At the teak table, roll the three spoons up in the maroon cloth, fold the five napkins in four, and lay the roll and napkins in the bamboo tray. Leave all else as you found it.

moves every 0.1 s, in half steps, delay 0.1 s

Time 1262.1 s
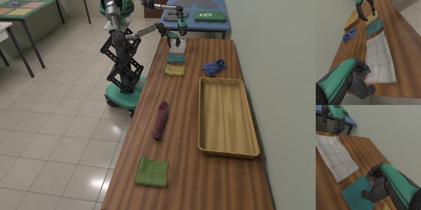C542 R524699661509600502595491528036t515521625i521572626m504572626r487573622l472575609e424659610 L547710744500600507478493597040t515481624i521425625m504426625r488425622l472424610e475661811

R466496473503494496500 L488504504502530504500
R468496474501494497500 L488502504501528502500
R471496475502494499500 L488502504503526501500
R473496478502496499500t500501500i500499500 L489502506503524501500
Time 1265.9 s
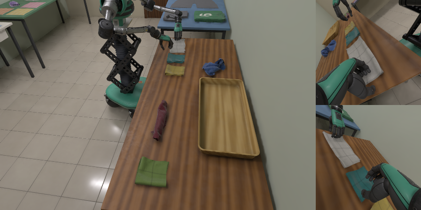C542 R510698650513599506592486537034t515522625i521571626m504571626r487571622l472573609e410637597 L537721746501599510511490599040t515481624i521426625m504426625r488425622l472424610e473662811

L475500500500484500500
L473500500500484500500
L470500500500484500500
L470500498500482500500
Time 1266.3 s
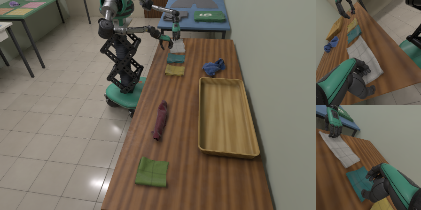C542 R510698650513599506592486537034t515522625i521571626m504571626r487571622l472573609e410637597 L532721746500599510500490599040t515481624i521426625m504426625r488425622l472424610e469663816

L470500495500482500500
L468500494500480500500
L467500493500480500500
L467500493500478500500
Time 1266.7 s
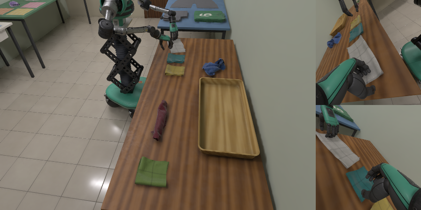C542 R510698650513599506592486537034t515522625i521571626m504571626r487571622l472573609e410637597 L526721746499599510487490599040t515481624i521426625m504426625r488425622l472424610e464663820

L469500492500478500500
L468500490500478500500
L467500488500478500500
L468500485500478500500
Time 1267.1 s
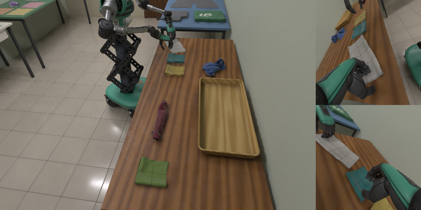C542 R510698650513599506592486537034t515522625i521571626m504571626r487571622l472573609e410637597 L519721744497599510472490595040t515481624i521426625m504426625r488425622l472424610e459664823

L469498484500476500500
L468500483500476500500
L469500480500476500500
L469500476500478500500
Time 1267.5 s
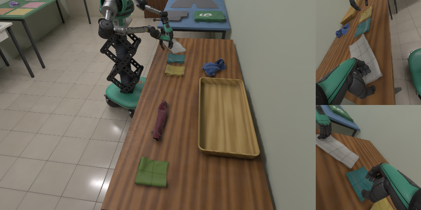C542 R510698650513599506592486537034t515522625i521571626m504571626r487571622l472573609e410637597 L513721741496599509456490589040t515481624i521426625m504426625r488425622l472424610e454665825

L470500473500478500500
L471500470501478502500
L473500469501476502500
L473500466500476500500
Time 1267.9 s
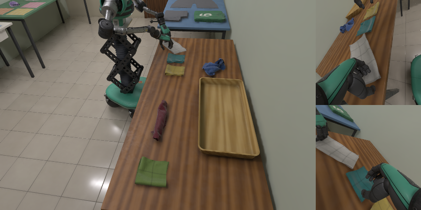C542 R510698650513599506592486537034t515522625i521571626m504571626r487571622l472573609e410637597 L507721736494599508443490581040t515481624i521426625m504426625r488425622l472424610e450669822

L476500467500478500500
L476500467500478500500
L478500466500476500500
L477500465500476500500
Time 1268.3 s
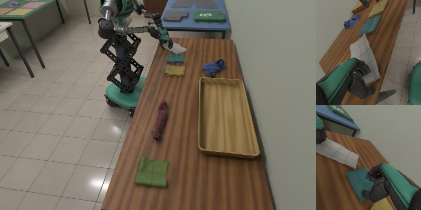C542 R510698650513599506592486537034t515522625i521571626m504571626r487571622l472573609e410637597 L502721729492599507430489571040t515481624i521426625m504426625r488425622l472424610e447674817

L481500463500478500500
L483500464500478500500
L485500463500478500500
L485500463502478499500
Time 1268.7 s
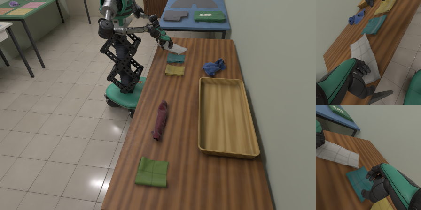C542 R510698650513599506592486537034t515522625i521571626m504571626r487571622l472573609e410637597 L498721722491599506420490559040t515481624i521426625m504426625r488425622l472424610e444679809

L487500462502478499500
L488500464500478500500
L490500464500478500500
L491500466500480500500
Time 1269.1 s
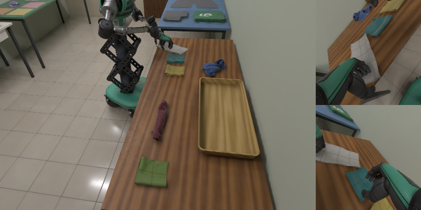C542 R510698650513599506592486537034t515522625i521571626m504571626r487571622l472573609e410637597 L495721714491599504411490545040t515481624i521426625m504426625r488425622l472424610e442684800

L494500467500482500500
L496500471500482500500
L497500472500484500500
L497500472500484500500
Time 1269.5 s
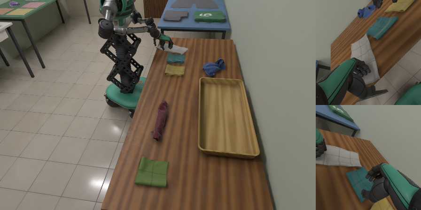C542 R510698650513599506592486537034t515522625i521571626m504571626r487571622l472573609e410637597 L494721707490599503406490533040t515481624i521426625m504426625r488425622l472424610e440687791

L498500474500486500500
L498500479500488500500
L500500482500490500500
L501500484500490500500
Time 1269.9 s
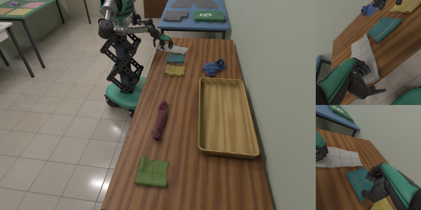C542 R510698650513599506592486537034t515522625i521571626m504571626r487571622l472573609e410637597 L494721702490599502403490523040t515481624i521426625m504426625r488425622l472424610e439688784

L499500485500492500500i500500501
L500500487500492500500
L502500490
L501502493500496500500e508498494
